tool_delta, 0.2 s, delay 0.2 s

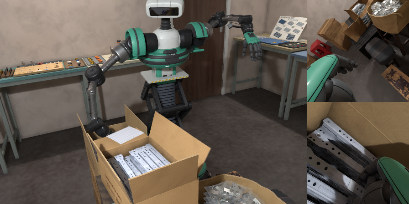R -225 770 1140, 1 100 0, 90 0 44, 10, tips 15 28 124, 15 64 126, 6 44 71, -10 40 63, -21 39 57. L 534 374 1457, 0 100 1, -16 -1 99, 96, tips 15 12 123, 21 -106 124, 4 -106 125, -13 -107 122, -28 -104 102. Base. Camera 1483, -2 40 92, 100 5 0

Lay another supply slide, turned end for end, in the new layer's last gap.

R500499493500500500490t502524492i504476491m500500497r500501497l500501497 L501500500 B500500500
